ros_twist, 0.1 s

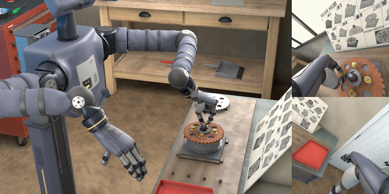R 469 -396 1106, 0 0 -100, 100 0 0, 96, tips 15 -12 123, 21 106 124, 4 106 125, -13 107 122, -28 104 102. L 542 119 970, 1 -1 -100, -73 -68 0, 2, tips 15 -35 124, 16 -57 125, 6 -45 63, -10 -42 56, -22 -41 51. Base. Camera 938 -1208 1826, -38 79 -48, 91 42 -4

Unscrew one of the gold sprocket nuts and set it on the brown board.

right_twist: {linear: {x: 0.000, y: 0.000, z: 0.000}, angular: {x: 0.00, y: 0.00, z: 0.00}}
right_gripper: {position: 0.096}
right_thumb: {thumb_x: 0.000, thumb_y: 0.000, thumb_z: 0.000}
right_index: {index_x: 0.000, index_y: 0.000, index_z: 0.000}
right_middle: {middle_x: 0.000, middle_y: 0.000, middle_z: 0.000}
right_ring: {ring_x: 0.000, ring_y: 0.000, ring_z: 0.000}
right_little: {little_x: 0.000, little_y: 0.000, little_z: 0.000}
left_twist: {linear: {x: 0.008, y: -0.002, z: -0.001}, angular: {x: 0.01, y: -0.01, z: 0.11}}
left_gripper: {position: 0.000}
left_thumb: {thumb_x: 0.000, thumb_y: 0.000, thumb_z: 0.000}
left_index: {index_x: 0.000, index_y: 0.000, index_z: 0.000}
left_middle: {middle_x: 0.000, middle_y: 0.000, middle_z: 0.000}
left_ring: {ring_x: 0.000, ring_y: 0.000, ring_z: 0.000}
left_little: {little_x: 0.000, little_y: 0.000, little_z: 0.000}
cmd_vel: {linear: {x: 0.000, y: 0.000}, angular: {z: 0.00}}
